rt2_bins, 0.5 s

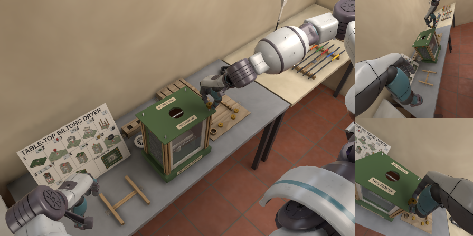R 596 -111 323, -1 -1 -100, 100 -1 -1, 9, tips 22 38 153, 23 78 155, 9 56 79. L 458 520 439, 0 0 -100, -70 71 0, 77, tips 21 -9 154, 30 -106 155, 6 -107 154. Base. Camera 11 572 1241, 50 -43 -75, -65 -76 0

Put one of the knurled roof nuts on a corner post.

0 129 127 120 128 128 128 255 128 128 128 128 128 128 128 128 128 128 128 128 128 128 128 91 128 128 128 128 128 128 128 128 128 128 128 128
